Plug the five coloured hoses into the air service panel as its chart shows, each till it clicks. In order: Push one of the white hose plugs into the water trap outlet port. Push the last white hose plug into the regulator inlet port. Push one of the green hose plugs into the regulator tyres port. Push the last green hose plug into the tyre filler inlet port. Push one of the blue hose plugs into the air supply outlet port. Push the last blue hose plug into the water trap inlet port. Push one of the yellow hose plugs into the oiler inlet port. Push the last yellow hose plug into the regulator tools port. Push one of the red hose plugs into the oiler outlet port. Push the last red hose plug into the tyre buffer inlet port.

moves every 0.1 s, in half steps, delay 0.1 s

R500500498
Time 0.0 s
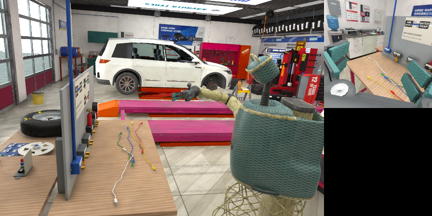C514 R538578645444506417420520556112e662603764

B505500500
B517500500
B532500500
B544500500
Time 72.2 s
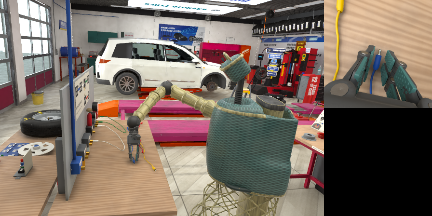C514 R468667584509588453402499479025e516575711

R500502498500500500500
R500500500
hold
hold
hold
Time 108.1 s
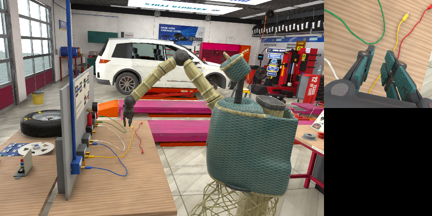C514 R442646690488588546597500524025e537514675

R510522602502530500500
R509528598502528500500
R508536594502526502500
R508538582502524502500
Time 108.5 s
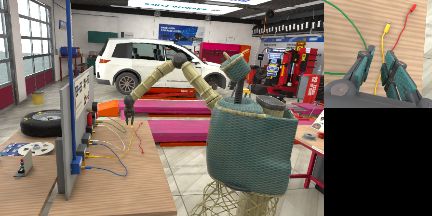C514 R444651712499588547600500503025e534521684

R505530558502518500500
R504520536500512500500
R501508516
hold
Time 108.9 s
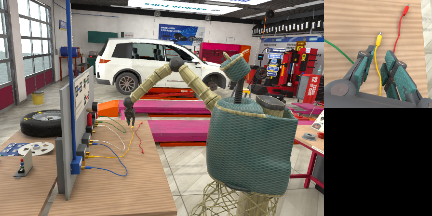C514 R445658724505588547600500490025e531526689

hold
hold
hold
R502500502
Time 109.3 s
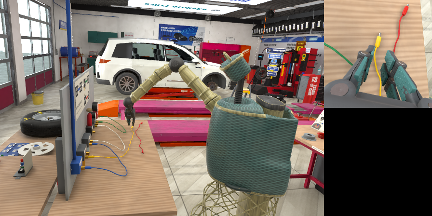C514 R444657724505588547600500490025e531526688

R501504512
R500512529e496510509
R501522549
R501528559
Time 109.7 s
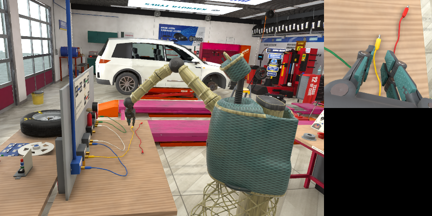C514 R445659728505588547600500491025e531528691

R502534555498500502500
R501538541
R501532522
R500522508
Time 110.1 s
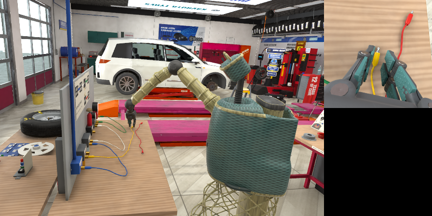C514 R445667739504589546600501490025e529534697

R500510500
hold
hold
R502502498500500500475
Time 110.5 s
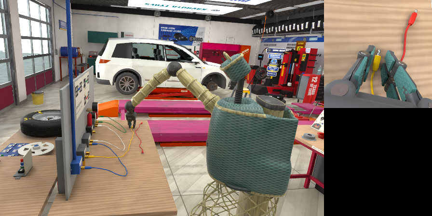C514 R444669739504588547600501490025e529535697

hold
hold
hold
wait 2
R498480498500492500500
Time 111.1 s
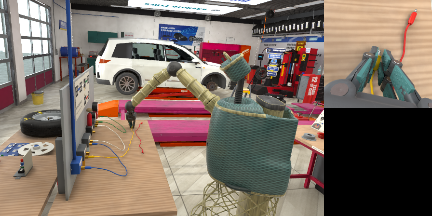C514 R445669739504588547600500490012e529535697

R497460495500484500500
R492448483500476500500
R486448472500468500500
R482456465500464500500
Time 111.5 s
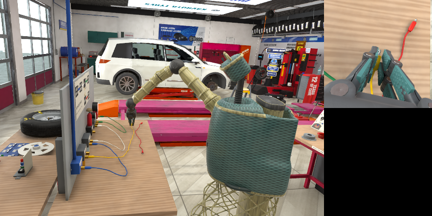C514 R443660736496588547600501508012e534529697

R479460462500464500500
R479462460500462500500
R478464458500462500500
R478466456500462500500
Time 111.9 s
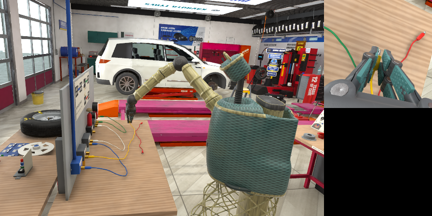C514 R438652728483588544594501535012e541523698

R478470456500462500500
R476476454500462500500e520488508
R475480450498462500500e516494509
R474484448498462500500e515498513
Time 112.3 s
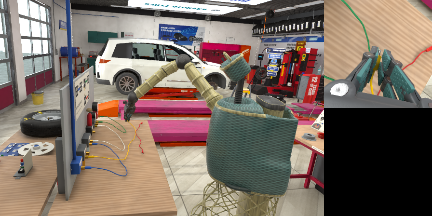C514 R433646718471588537580501560012e545520699

R474486448500462500500e513504520
R474488446500460500500e509508523
R474490446498462500500
R474490446498462500500
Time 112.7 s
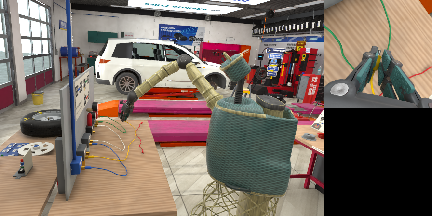C514 R428643706462588528559501580012e547522703

R474490446500462500500
R474490446500462500500
R473490444498462500500
R474490446498462500500
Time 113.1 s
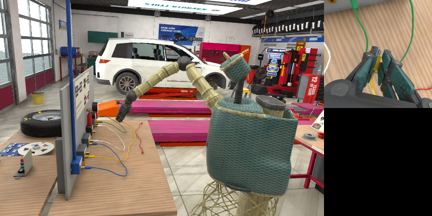C514 R422641695455588516535501594012e547526709

R472492449498460500500
R467496452498460500500
R462500459498462500500
R455508471498464500500
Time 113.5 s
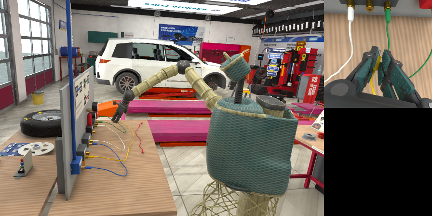C514 R415640685453588502506501600012e545535717

R453514482498466500500
R461514488500474502500
R472508494500484502500
R487502497500492500500
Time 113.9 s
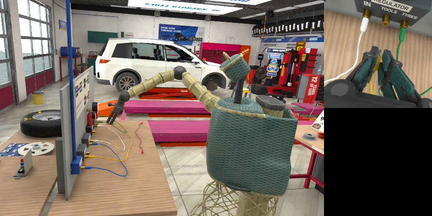C514 R407642682453588493487501599012e540546721

hold
hold
hold
R485498495500498502500
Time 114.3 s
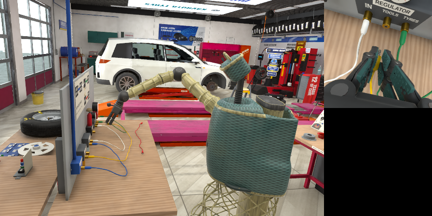C514 R407642682453588492486502599012e540547721

R466498493500496500500
R449500493500496500500
R443500494
R451498492500498502500
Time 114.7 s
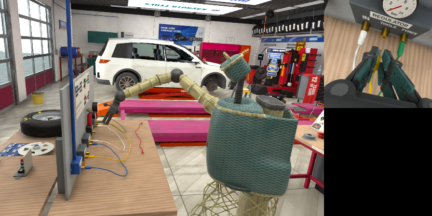C514 R397642681453588490483502599012e533552718

R466498493
R478498495
R487498497
R493498497
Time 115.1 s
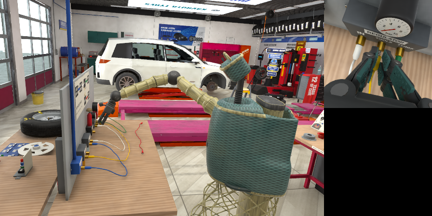C514 R392642680453588490483501598012e529555716

hold
hold
R491498498
R487498497499500504500
R483498496e492500492
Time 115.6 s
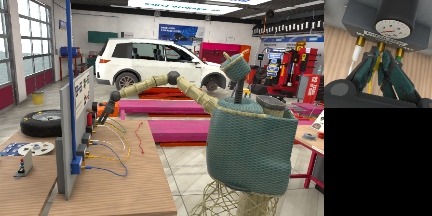C514 R391642680453588490483501598012e528555715

R482498494499500506500
R478498493500500508500
R476498493
hold
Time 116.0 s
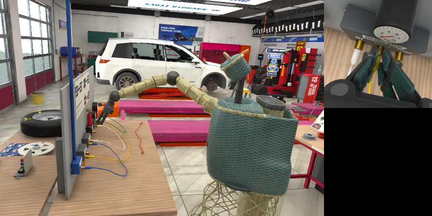C514 R389642680452587490483501598012e527555714

hold
hold
R489498496499500504500
R493498497498500502500
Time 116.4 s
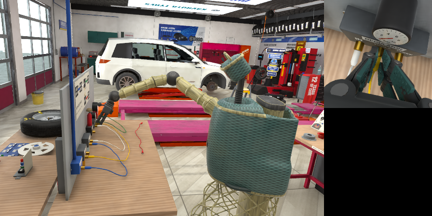C514 R389642680453587490483502598012e527556714

R500498498500500500500
R503498497
R503498497500500500500
hold
